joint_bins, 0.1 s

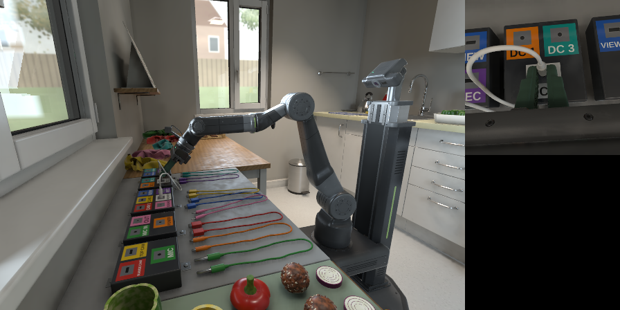R joints 10 33 60 9 47 -14, 736 -159 824, 66 0 -75, 0 -100 0, 10. Torso joints 96. Base. Camera 712 714 1103, -27 -93 -25, -96 28 -2

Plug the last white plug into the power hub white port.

128 128 129 128 127 128 0 128 128 128 128
